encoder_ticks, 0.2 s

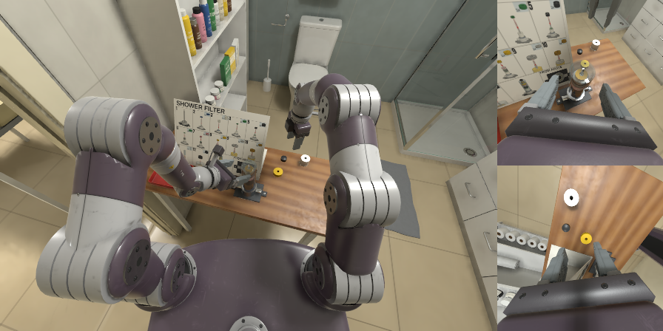R joints -1 38 19 71 0 52 -104, 546 -182 203, 0 0 -100, -97 -26 0, 50. L joints -6 0 48 124 135 46 7, 394 37 219, 54 -58 -61, -73 -68 -1, 78. Torso joints 736. Base. Head 0 56. Camera 13 0 820, 56 0 -83, 0 -100 0
2037,2476,2259,2861,2045,2642,866,50,1975,2044,2594,3461,3583,2575,2126,78,736,0,0,2048,2047,2685

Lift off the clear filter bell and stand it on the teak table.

2038,2476,2259,2860,2045,2642,865,50,1949,2078,2612,3419,3618,2580,2113,78,736,0,0,2048,2048,2684
